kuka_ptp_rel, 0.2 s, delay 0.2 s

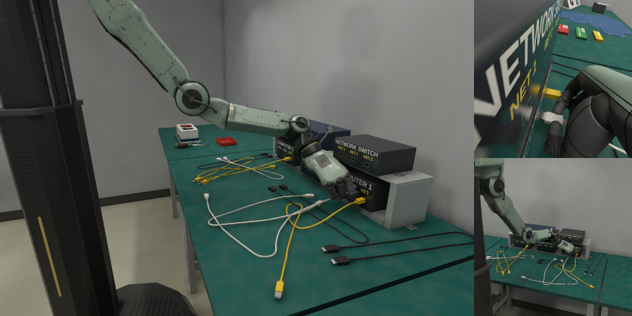R joints 0 31 48 -41 -57 109, 775 -105 839, 42 6 -90, 12 -99 -1, 0, tips 20 46 127, 24 74 130, 8 54 76, -13 52 67. Torso joints 758. Base. Camera 392 -837 1211, 6 95 -30, 100 -7 -2

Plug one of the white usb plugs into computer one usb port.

PTP_REL {A1 0.26, A2 -1.79, A3 3.12, A4 0.61, A5 -0.87, A6 -1.08}
SET_thumb({thumb_x -1.1, thumb_y -2.6, thumb_z 2.7})
SET_index({index_x -0.9, index_y 3.0, index_z 2.4})
